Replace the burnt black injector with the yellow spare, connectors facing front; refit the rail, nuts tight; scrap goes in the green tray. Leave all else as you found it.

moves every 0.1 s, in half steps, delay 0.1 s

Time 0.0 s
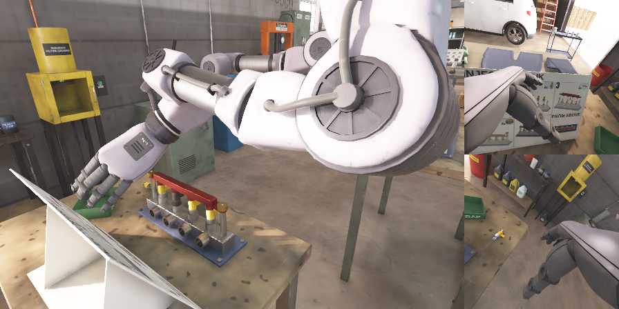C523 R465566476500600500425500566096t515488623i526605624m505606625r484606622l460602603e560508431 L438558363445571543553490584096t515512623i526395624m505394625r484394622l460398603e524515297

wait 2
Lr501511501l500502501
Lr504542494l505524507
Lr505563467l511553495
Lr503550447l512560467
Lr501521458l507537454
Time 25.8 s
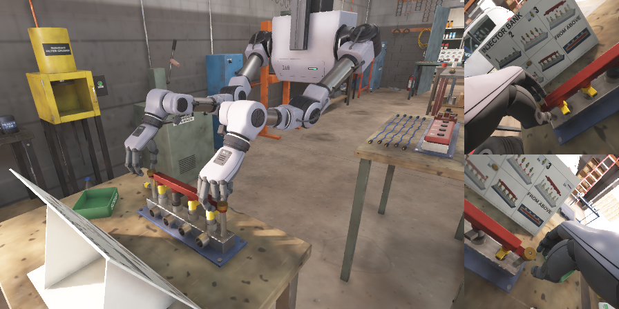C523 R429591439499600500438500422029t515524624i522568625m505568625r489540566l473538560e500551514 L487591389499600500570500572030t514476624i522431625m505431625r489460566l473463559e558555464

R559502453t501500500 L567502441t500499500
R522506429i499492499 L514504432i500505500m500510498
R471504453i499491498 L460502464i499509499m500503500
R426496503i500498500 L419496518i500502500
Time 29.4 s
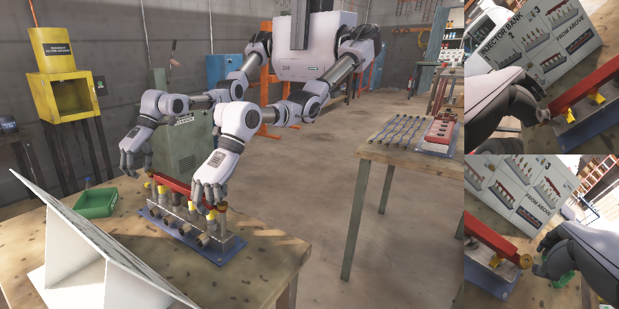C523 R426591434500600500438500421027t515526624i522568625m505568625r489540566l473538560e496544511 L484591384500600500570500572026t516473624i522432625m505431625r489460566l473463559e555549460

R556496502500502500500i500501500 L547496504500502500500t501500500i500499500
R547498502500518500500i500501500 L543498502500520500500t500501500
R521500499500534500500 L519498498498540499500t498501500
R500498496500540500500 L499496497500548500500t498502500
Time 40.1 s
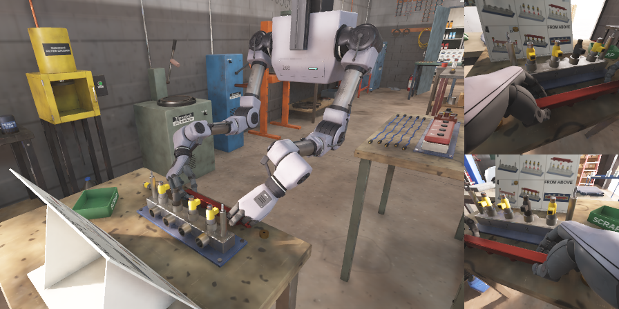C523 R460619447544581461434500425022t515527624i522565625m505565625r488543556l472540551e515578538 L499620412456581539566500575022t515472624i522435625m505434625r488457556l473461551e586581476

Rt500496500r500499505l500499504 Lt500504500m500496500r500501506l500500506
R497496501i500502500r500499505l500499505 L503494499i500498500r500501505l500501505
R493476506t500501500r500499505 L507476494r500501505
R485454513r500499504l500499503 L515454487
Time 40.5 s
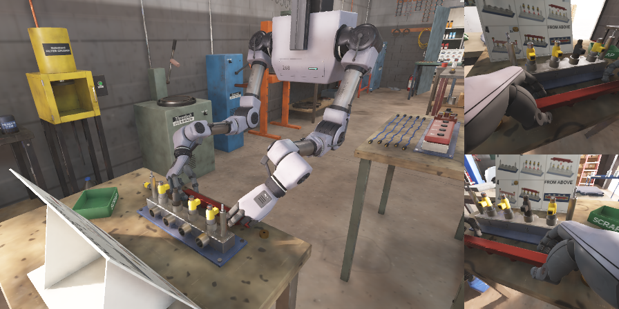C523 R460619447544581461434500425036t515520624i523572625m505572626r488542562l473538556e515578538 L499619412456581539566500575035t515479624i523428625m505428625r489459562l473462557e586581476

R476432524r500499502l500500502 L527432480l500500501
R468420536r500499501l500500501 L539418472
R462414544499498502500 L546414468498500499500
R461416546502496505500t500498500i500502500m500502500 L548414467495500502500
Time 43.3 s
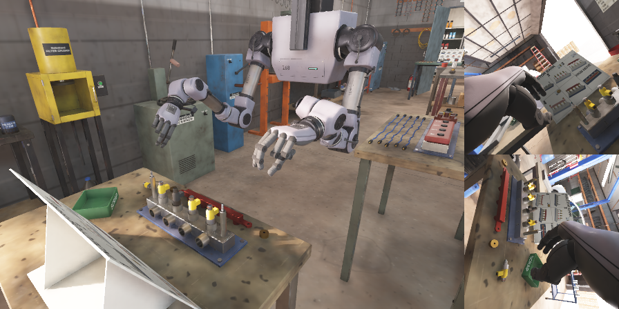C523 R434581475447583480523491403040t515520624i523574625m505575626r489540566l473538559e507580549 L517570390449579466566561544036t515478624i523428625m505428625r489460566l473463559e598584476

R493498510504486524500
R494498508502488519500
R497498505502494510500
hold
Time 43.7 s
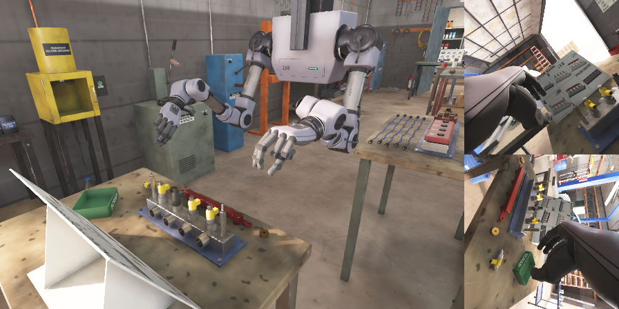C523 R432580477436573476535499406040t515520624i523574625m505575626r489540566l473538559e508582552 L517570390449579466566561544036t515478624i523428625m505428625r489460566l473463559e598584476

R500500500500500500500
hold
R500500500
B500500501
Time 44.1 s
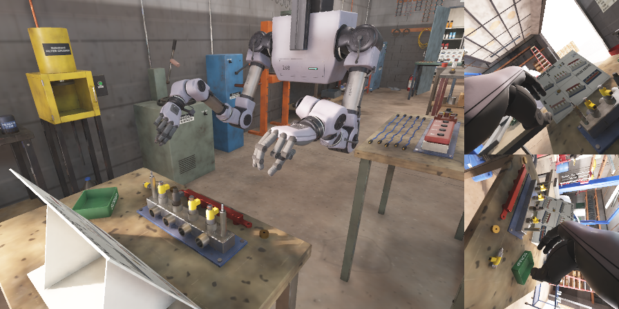C523 R431579477435572475535500406040t515520624i523574625m505575626r489540566l473538559e508582552 L517570390449579466566561544036t515478624i523428625m505428625r489460566l473463559e598584476

B500498509
B500493523
B500488538
B499484552
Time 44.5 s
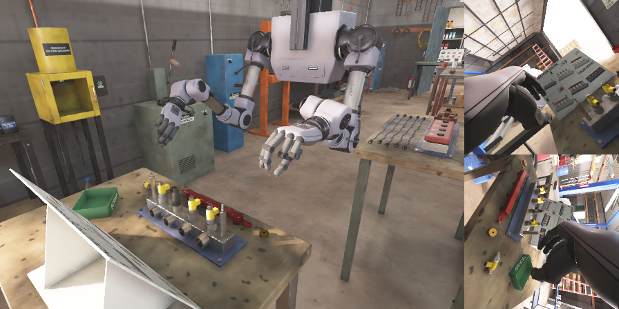C523 R433579472436572473539500408040t515520624i523574625m505575626r489540566l473538559e507582550 L523570389451579463564561547036t515478624i523428625m505428625r489460566l473463559e599584477

B499481563
B500479570
B500478575
B500478573
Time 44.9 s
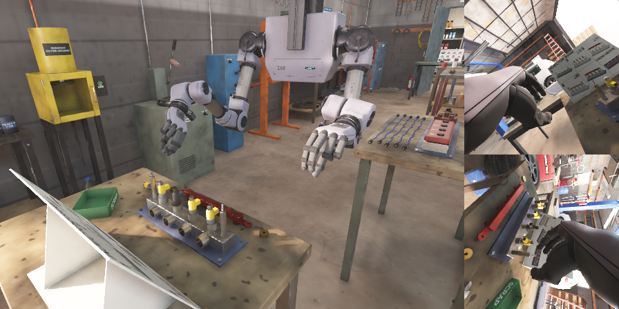C523 R444580450442572461556500417040t515520624i523574625m505575626r489540566l473538559e502582542 L547570386458579455554561558036t515478624i523428625m505428625r489460566l473463559e605584486

B500479569
L500500500500500500500 B500481565
B500484553
B500488541
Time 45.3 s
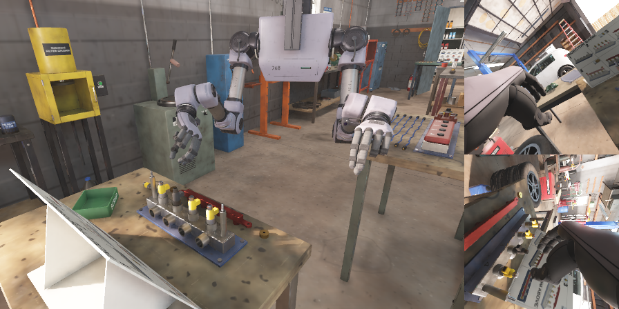C523 R459579430451572451571500430040t515520624i523574625m505575626r489540566l473538559e498582531 L573570387468579448541562567036t515478624i523428625m505428625r489460566l473463559e610584497

B500492527
B500497512
L500500500
hold
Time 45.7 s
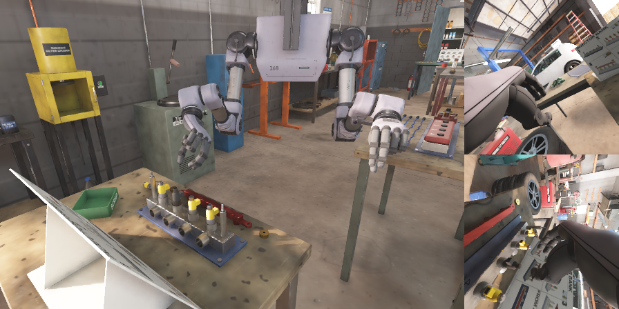C523 R465579424454572448576500435040t515520624i523574625m505575626r489540566l473538559e496582526 L581569389471579445536562570036t515478624i523428625m505428625r489460566l473463559e612584502

hold
hold
hold
R489520490
R479540484
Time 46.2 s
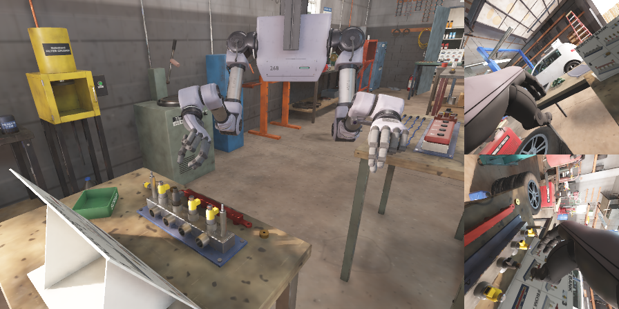C523 R465580424454572447576500435040t515520624i523574625m505575626r489540566l473538559e496582526 L581570389471579446537562570036t515478624i523428625m505428625r489460566l473463559e612584502

R474552479
R476556480500502500500
R481556480
R484554482t500501500i500499500m500498500
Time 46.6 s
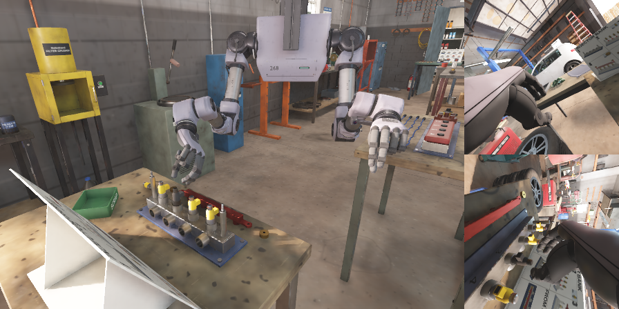C523 R459591420454572448575500434040t515520624i523574625m505575626r489540566l473538559e493581527 L581570389471579446537562570036t515478624i523428625m505428625r489460566l473463559e612584502

R485552484t500505500i500495500m500494500
R488544488
R493526492i500495500m500494500
R497508497t500503501i500495500m500494500
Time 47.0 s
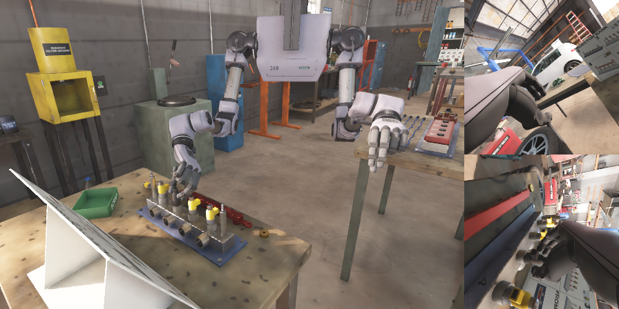C523 R457601417454572448575500434031t515524624i523570625m505569626r489540566l473538559e492581527 L581570389471579445537562570036t515478624i523428625m505428625r489460566l473463559e612584502

Ri500495500m500494500
Rt500504500i500495500m500494500
Rt500506500i500495500m500494500
Rt500506500i500495500m500494500
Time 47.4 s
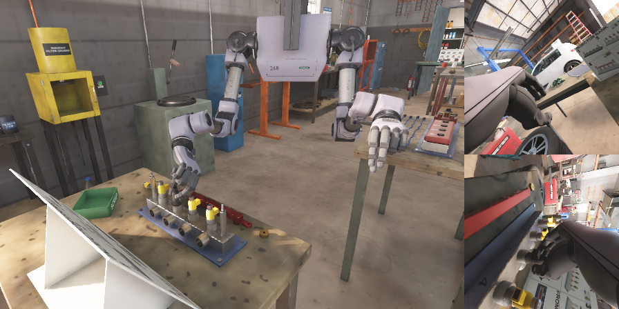C523 R456601416454572448575500434021t515527625i522564625m505562626r489540566l473538559e492581527 L581570389471579446537562570036t515478624i523428625m505428625r489460566l473463559e612584502

Rt500505500i500495500m500494500
Rt500505498i500498499m500497498
Rt501513496i500495498m500494496r500500498l500500498
Rt502521493i499491497m500491495r500500497
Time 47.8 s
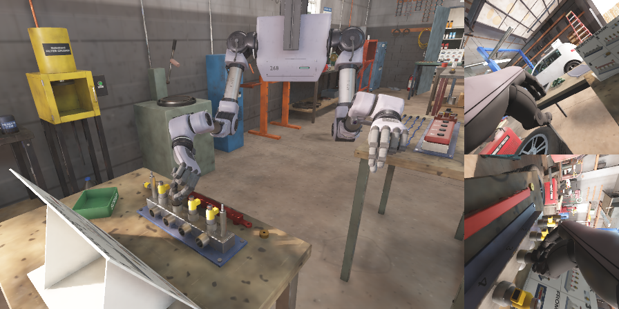C523 R456601416454572448575500434016t515529625i522561626m505559627r489540566l473538559e492581527 L581569389471579445537562570036t515478624i523428625m505428625r489460566l473463559e612584502

R500496500t502522492i499490496m500490495r500500497l500500497
R500480500i499489496m500489495r500500497
R500460500t502521493r500500497l500500498
R501442498r500500497l500500498
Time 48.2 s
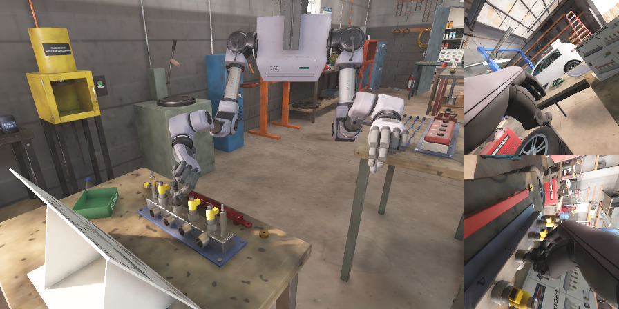C523 R457599416454572448575500434014t515531624i522561625m505559625r489540562l473538556e492581526 L581570389471579446537561570036t515478624i523428625m505428625r489460566l473463559e612584502

R498430499r500500497l500500498
R488428503499508493500
R475430506497518488500r500501498l500501498
R466454511495526482500
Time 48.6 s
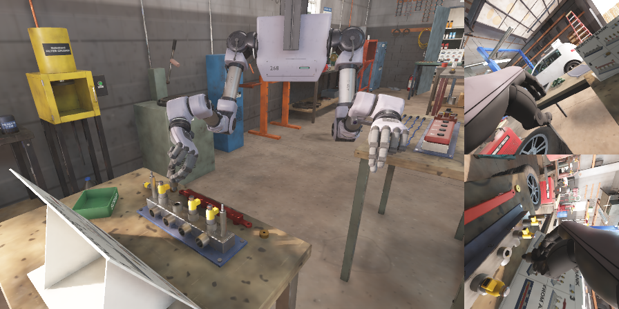C523 R455585417454573449572497431014t515531624i522561625m505559625r489540559l473538554e490579524 L581569389471579445537562570036t515478624i523428625m505428625r489460566l473463559e612584502

R462478511495528478500
R461496513495530478500r500501498l500501498
R459500512495530478500
R459502512494530480500
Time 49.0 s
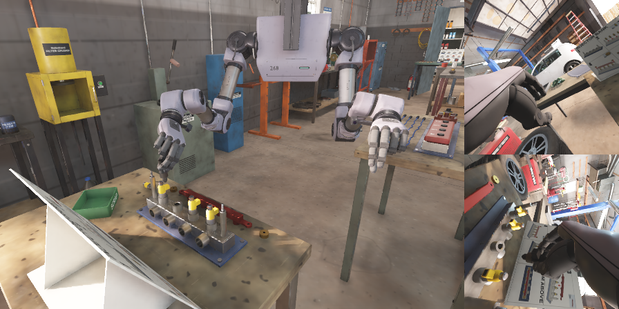C523 R447580419456578456555485418014t515531624i522561625m505559625r488541557l472539552e484578525 L581570389471579446537562570036t515478624i523428625m505428625r489460566l473463559e612584502

R459502512494532480500
R461502513494532480500
R461500513495530478500
R459500512495530478500
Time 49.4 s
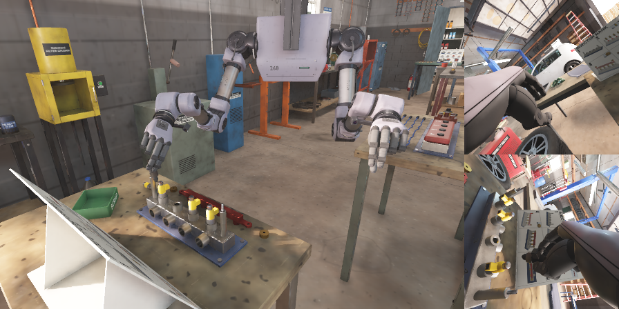C523 R439581422460583462532474409014t515531624i522561625m505559625r488542556l472540551e480578528 L581570389471579446537562570036t515478624i523428625m505428625r489460566l473463559e612584502

R459500512494530480500
R461502513494530480500
R459502512494530480500
R459502512494530480500
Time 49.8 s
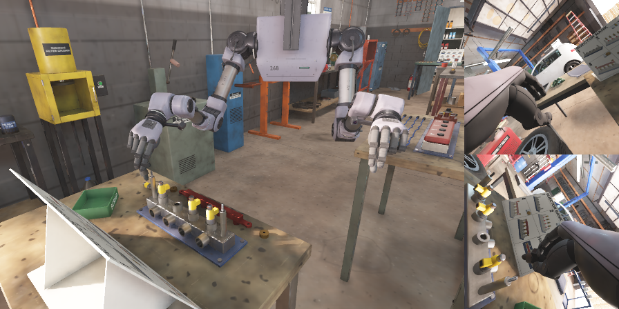C523 R431581425466588467507467406014t515531624i522561625m505559625r488542556l472540551e475577531 L581570389471579446537562570036t515478624i523428625m505428625r489460566l473463559e612584502

R459500512494530480500
R461500513494530480500
R459500512495530478500
R459502512495530478500
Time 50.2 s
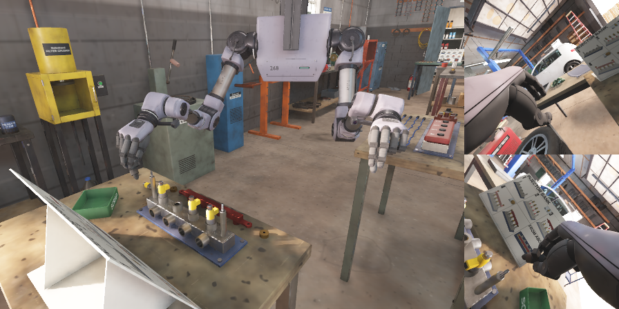C523 R422582428473592470481464409014t515531624i522561625m505559625r488542556l472540551e471576532 L581570389471579446537562570036t515478624i523428625m505428625r489460566l473463559e612584502

R458500514496530480500
R460502515496530480500
R461500513494530480500
R459502512495530478500
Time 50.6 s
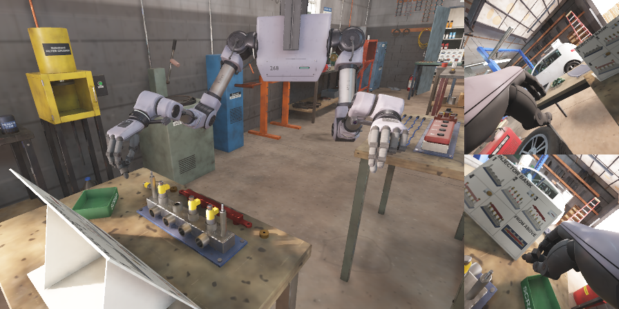C523 R414582431482594472456466417014t515531624i522561625m505559625r488542556l472540551e467573533 L581570389471579446537562570036t515478624i523428625m505428625r489460566l473463559e612584502

R458502514495532478500
R458502514495532478500
R460500515494530480500
R460500515496530480500
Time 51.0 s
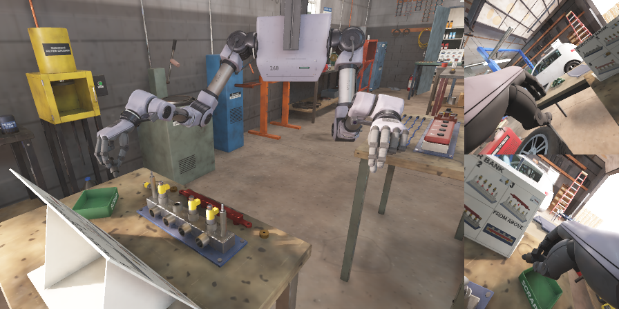C523 R406583433491595471433473431014t515531624i522561625m505559625r488542556l472540551e463571532 L581570389471579446537562570036t515478624i523428625m505428625r489460566l473463559e612584502

R458502514496530480500
R459502512495530478500
R458502514495530478500
R458502514496530480500
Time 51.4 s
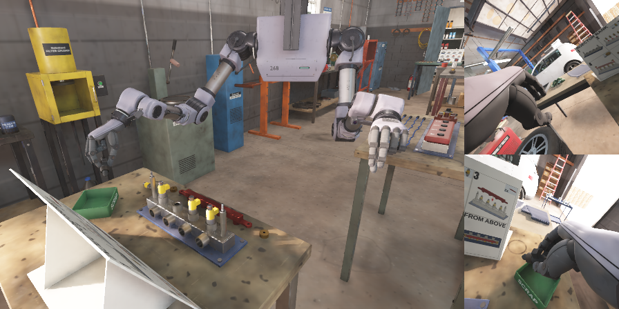C523 R397583436500595468416482448014t515531624i522561625m505559625r488542556l472540551e459567531 L581570389471579445537562570036t515478624i523428625m505428625r489460566l473463559e612584502

R458506514494530480500
R459518512495530478500
R458534509496528480500
R464562501498522486500
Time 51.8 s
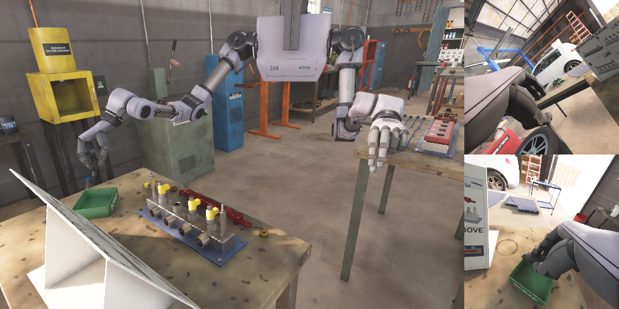C523 R389586439507593464405495468014t515531624i522561625m505559625r488542556l472540551e456563529 L581570389471579446537562570036t515478624i523428625m505428625r489460566l473463559e612584502

R474582494497512492500
R486580491499506497500
R493558492
R498532495
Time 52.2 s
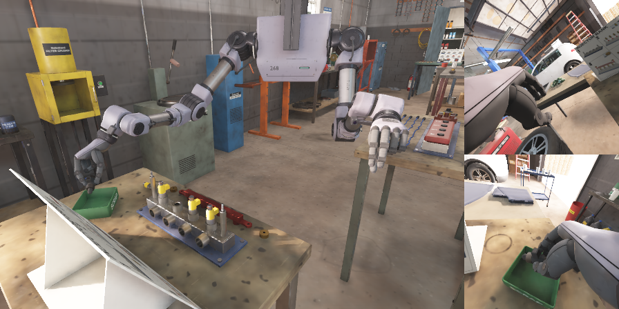C523 R384601438510592462403501476014t515531624i522561625m505559625r488542556l472540551e457562524 L581570389472579445537561570036t515478624i523428625m505428625r489460566l473463559e612584502

hold
hold
hold
R500520500
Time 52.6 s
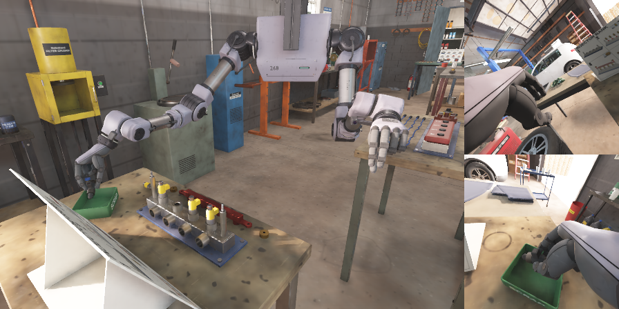C523 R383604437509592462403500477014t515531624i522561625m505559625r488542556l472540551e458562523 L581570389471579446537562570036t515478624i523428625m505428625r489460566l473463559e612584502

R499542502
R500550504
R501544503
R500538500
